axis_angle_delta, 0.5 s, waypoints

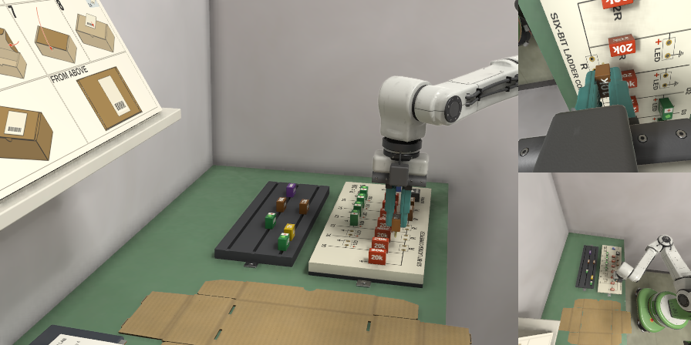R 681 -149 59, 1 -1 -100, 100 1 1, 15. Base. Camera 615 1076 530, 25 -92 -30, -97 -26 0

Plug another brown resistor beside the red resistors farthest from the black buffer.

position: -1.6 -0.3 -1.5; rotation: 0.77 0.32 -0.55 0.3; gripper: 0.0
base: 0.0 0.0 0.0
